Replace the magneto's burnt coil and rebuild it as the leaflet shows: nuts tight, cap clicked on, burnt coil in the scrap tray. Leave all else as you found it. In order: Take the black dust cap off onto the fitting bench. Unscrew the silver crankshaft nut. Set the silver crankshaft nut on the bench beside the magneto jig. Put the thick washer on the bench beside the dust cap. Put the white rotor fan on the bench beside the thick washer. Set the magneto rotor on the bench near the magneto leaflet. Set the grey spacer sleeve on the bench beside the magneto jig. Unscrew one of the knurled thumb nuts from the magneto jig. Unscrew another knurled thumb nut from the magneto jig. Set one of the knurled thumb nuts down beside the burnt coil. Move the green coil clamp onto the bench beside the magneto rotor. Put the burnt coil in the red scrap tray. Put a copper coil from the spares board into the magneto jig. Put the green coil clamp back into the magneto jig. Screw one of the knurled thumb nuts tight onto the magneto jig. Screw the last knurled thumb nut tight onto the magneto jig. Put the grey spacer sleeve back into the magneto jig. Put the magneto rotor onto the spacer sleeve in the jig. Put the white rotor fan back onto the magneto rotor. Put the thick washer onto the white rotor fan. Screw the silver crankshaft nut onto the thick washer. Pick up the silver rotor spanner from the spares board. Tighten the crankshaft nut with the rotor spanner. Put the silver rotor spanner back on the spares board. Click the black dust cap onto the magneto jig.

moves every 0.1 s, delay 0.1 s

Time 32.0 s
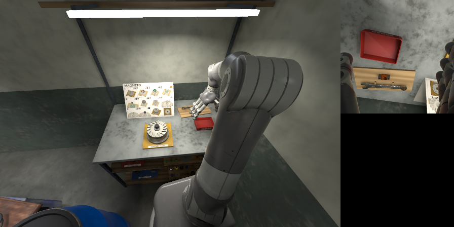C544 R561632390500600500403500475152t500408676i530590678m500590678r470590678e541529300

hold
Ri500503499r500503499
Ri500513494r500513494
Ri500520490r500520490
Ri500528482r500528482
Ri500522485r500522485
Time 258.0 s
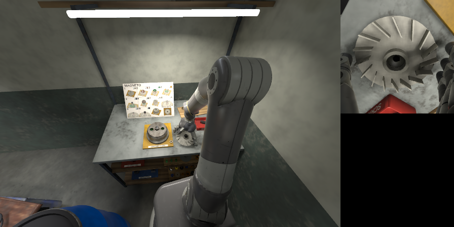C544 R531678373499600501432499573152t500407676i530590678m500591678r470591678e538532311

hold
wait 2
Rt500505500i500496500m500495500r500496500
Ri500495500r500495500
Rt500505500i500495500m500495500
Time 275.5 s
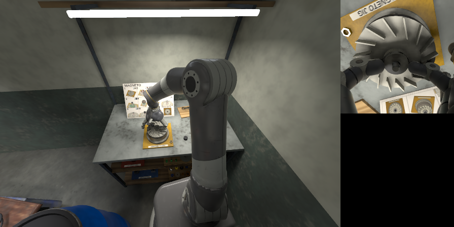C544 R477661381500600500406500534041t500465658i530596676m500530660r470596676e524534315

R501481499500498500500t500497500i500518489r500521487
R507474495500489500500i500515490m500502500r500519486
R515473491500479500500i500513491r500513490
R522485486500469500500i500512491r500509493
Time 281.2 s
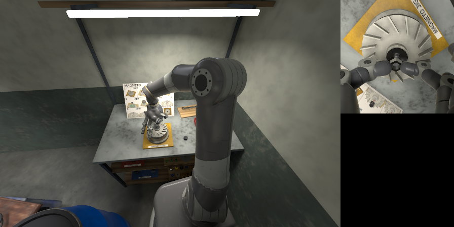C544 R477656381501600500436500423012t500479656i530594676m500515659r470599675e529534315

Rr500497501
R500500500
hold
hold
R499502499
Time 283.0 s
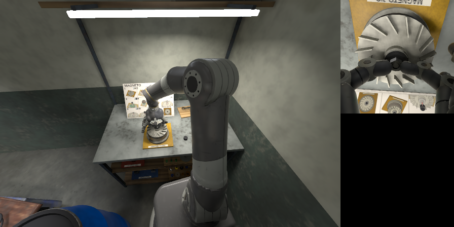C544 R477659381500600501400500509012t500479656i530594676m500515659r470595676e523534314

R501503500500548501500
R501503500500549501500
R501503499500549500500
R500503499500548500500
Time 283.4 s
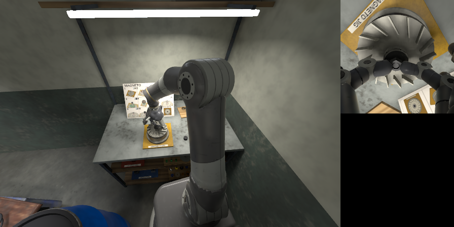C544 R477659381500600500433500574012t500479656i530594676m500515659r470595676e519533312

R500503499500548500500t500514493m500475482r500499500
R500503499500549500500
R500503498500545501500
R500503498500527501500
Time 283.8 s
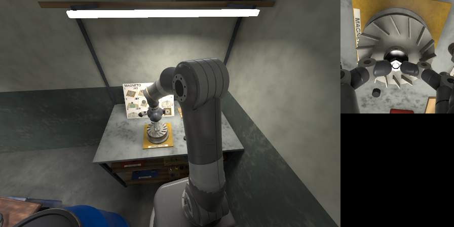C544 R478659381500600500500500600012t500479656i530594676m500515659r470594676e517533310

R499502499500509500500
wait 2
Rt500510495m500480487
R500502499t500504498m500493496
R506502498t500499500m500501500
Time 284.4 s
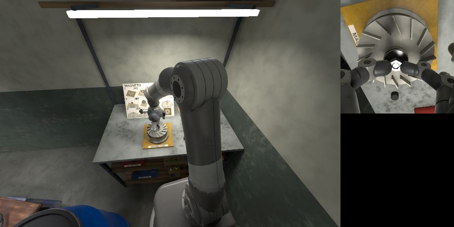C544 R478659381500600500516500599012t500479656i530594676m500515659r470594676e516533310

R511502499t500498500m500502500
R513502505t500496500m500503500
R508501511500501500500t500496500m500503500
R495501508t500496500i500502499m500504500r500502499
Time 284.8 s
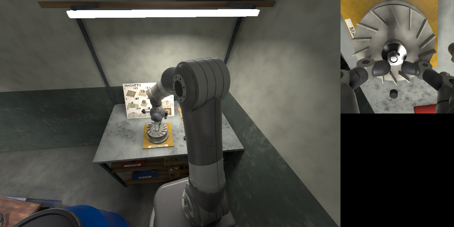C544 R481659382500600500516500599017t500476656i530594676m500517659r470594676e517533310

R484500502
R477499505
R478500508
R486501495t500504499
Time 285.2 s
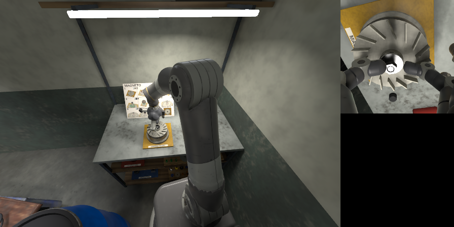C544 R474659385500600500516500599026t500471657i530596675m500520659r470596675e515535313

R494500479
R505499482t500503500i500510495m500501500r500510495
R516499494t500502501i500519489r500515492
R521500496i500519489r500515491
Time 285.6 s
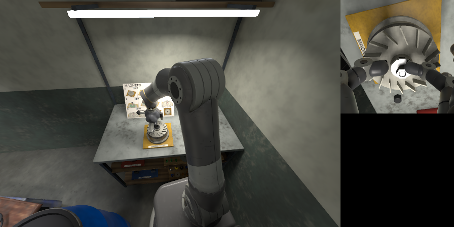C544 R476659379500600501516499599026t500475656i530604671m500524660r470603672e516533308

R520500493t500501501r500512493
R514500506r500508495
R507500522m500496499
R495501518i500503497m500499500r500505497
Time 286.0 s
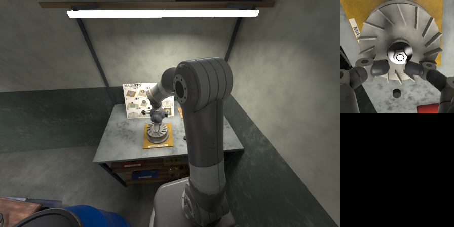C544 R482659382500600500517500599023t500475657i530616664m500522660r470615664e517533310

R484500506t500500501i500506495r500506495
R477499505i500505496
R476500509t500504499r500502498
R485501496t500506498r500505496
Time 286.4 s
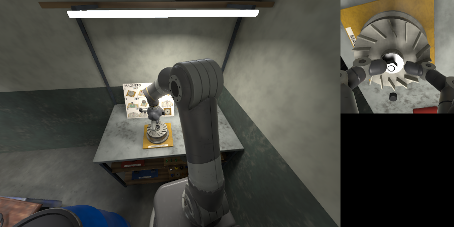C544 R474659385500600500516500599026t500472659i530621660m500522660r470617663e514535313

R495500479t500506498r500505496
R506499481t500502499i500501499r500505496
R516500494i500502498r500504496
R522501496t500499501
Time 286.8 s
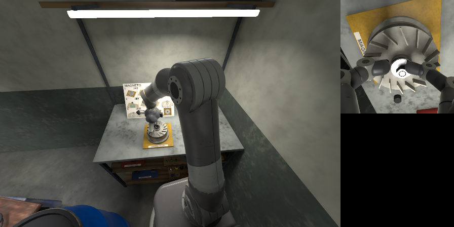C544 R476659379500600501516499599024t500477657i530622659m500524660r470622660e516533308

R521500493r500503497
R513500506r500505496
R506500522t500499500m500497499
R495501518m500499500r500504497
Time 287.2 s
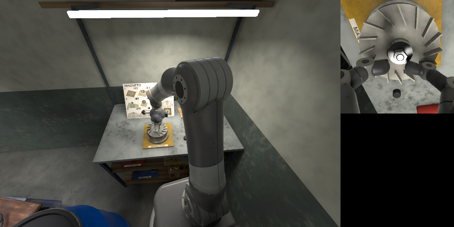C544 R482659382500600500517500599023t500476658i530623658m500522660r470624658e517533310

R484500505i500501500r500501499
R477499505
R477500509t500504499
R486501496
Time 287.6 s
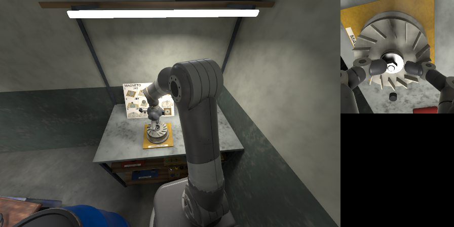C544 R475659385500600500516500599026t500472659i530625657m500522660r470623658e514535313

R494500479t500506498r500502498
R505499481t500502499
R516500494
R522501496
